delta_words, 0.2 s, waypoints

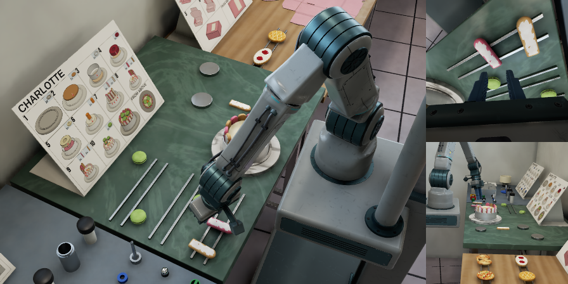R -11 995 672, -10 95 29, -81 9 -57, 31. Base. Camera 1065, 0 74 67, 100 1 0

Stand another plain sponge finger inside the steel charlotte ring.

R left 4 down 16 near 54 tipnear 5 ccw 16 tipright 1 B500500500
